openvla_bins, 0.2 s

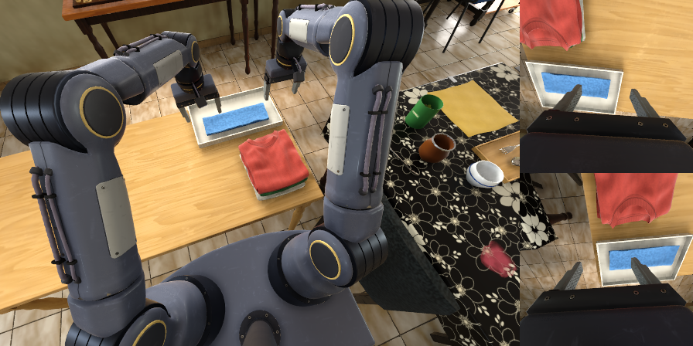R 68 -265 762, -7 41 91, -94 29 -20, 91. L -176 -186 719, 1 39 92, -94 32 -12, 90. Base. Camera 726, 0 -48 -88

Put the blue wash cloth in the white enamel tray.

140 139 112 125 130 127 219 135 141 111 123 128 128 218 128 128 128
